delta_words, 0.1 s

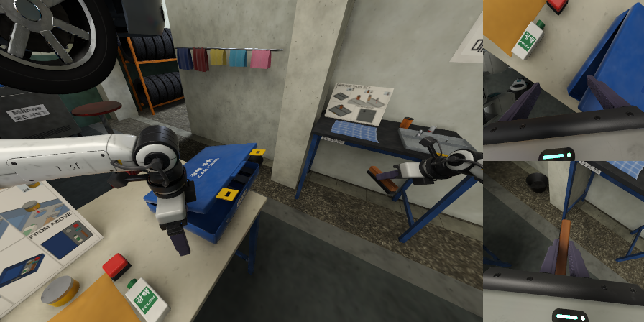R 589 448 498, 0 77 64, 100 -1 1, 21. L -153 398 241, -7 100 6, -28 -8 96, 109. Base. Camera 559, 0 59 80, 100 0 0

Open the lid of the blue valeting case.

R right 0 tipaway 0 close 21 L right 36 up 1 away 37 tipaway 3 ccw 15 tipleft 1 open 1 B500500500
